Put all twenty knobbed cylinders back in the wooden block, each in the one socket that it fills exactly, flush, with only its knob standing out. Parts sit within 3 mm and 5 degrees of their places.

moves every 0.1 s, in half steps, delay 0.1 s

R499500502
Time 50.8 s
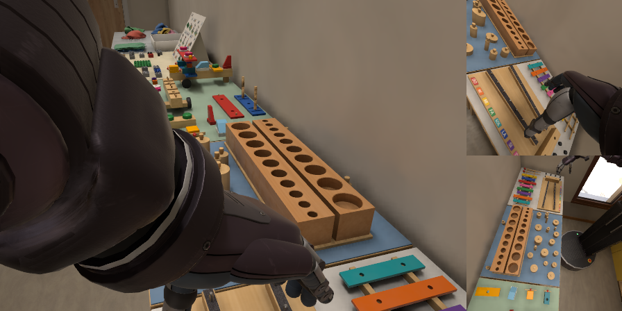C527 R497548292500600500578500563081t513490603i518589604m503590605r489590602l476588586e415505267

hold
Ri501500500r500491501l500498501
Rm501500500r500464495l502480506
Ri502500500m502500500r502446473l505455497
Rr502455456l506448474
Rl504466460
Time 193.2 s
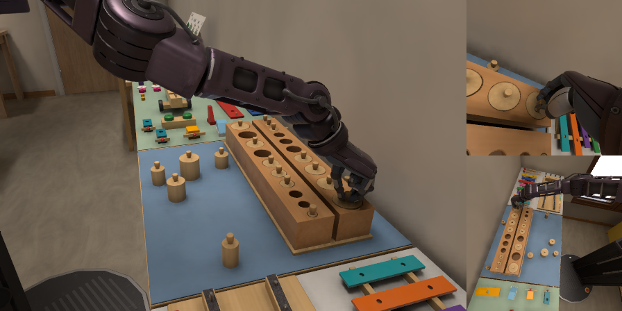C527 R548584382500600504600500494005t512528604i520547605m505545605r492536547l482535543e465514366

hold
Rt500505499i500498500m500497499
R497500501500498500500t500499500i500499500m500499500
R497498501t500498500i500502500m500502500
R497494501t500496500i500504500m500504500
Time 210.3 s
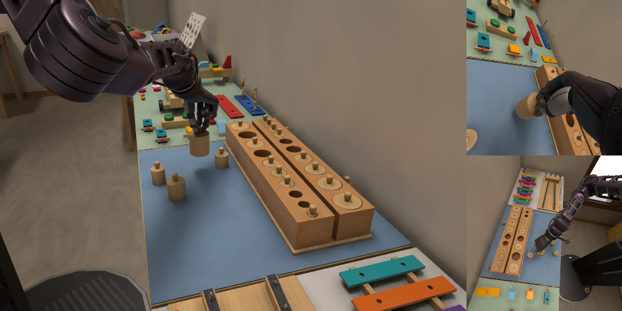C527 R478572439500600500550500587004t513530605i520547605m505547606r492534549l482534544e453516355

R592468567502506501500r500501499
R588480565501506498500
R580490559501506498500t500513496
R557508542
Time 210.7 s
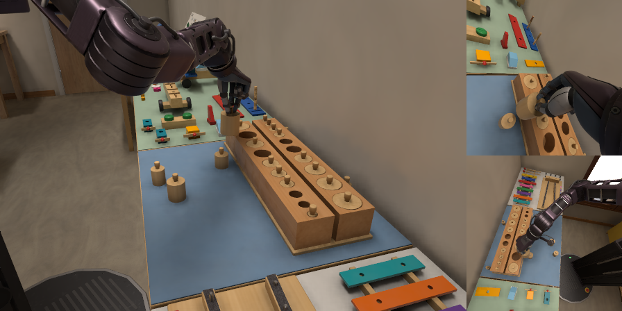C527 R496566452499600500554501584004t513531605i520548605m506547606r492535548l482535543e463519369

R530520524500504500500r499501499
R512518508
hold
R497500501501500498500
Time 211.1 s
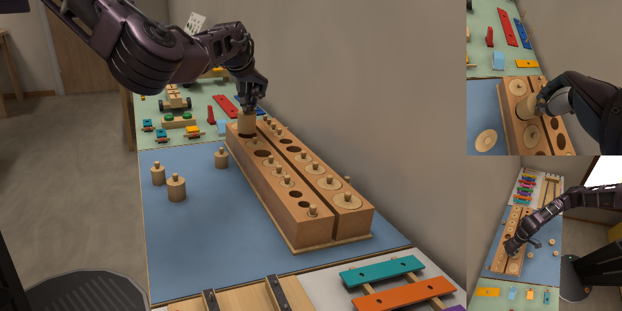C527 R505568459499600500556501583004t513531605i520548605m506547606r491536547l482535543e465522378

hold
R497500501
hold
hold
hold
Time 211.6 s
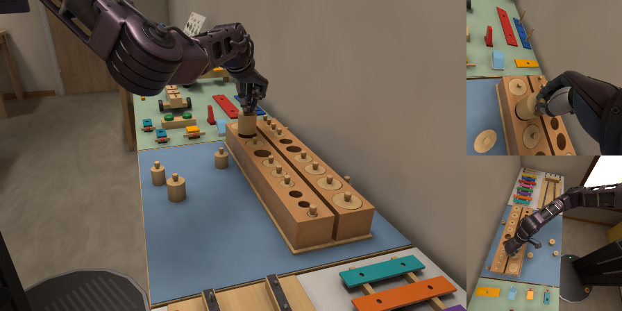C527 R505569458500600500556500583004t513531605i520548605m506547606r491536547l482535543e464522378

hold
R497498501
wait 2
R497500501501500498500
R497504501501500494500
R497506501
R497508501499500497500
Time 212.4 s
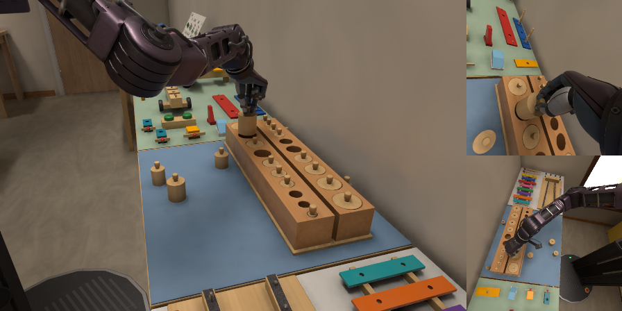C527 R505569458502600500556498583004t513531605i520548605m506547606r491536547l482535543e464523378

R500510500
R500512500
R497512501
R497510501
